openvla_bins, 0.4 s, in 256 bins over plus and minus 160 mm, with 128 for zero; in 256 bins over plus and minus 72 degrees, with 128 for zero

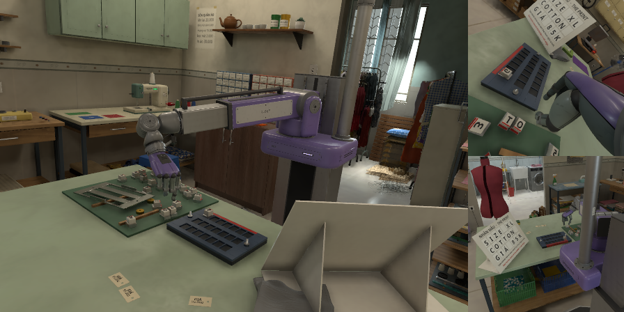R -203 122 1026, -8 96 28, 68 25 -68, 13, tips 15 25 122, 15 70 123, 7 36 87, -8 31 78, -18 33 70. Base. Camera 518, 8 -96 -27

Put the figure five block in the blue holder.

54 138 106 127 136 130 35 128 128 128 128 128 128 128 128 128 128 128 128 128 128 128 128 128 128
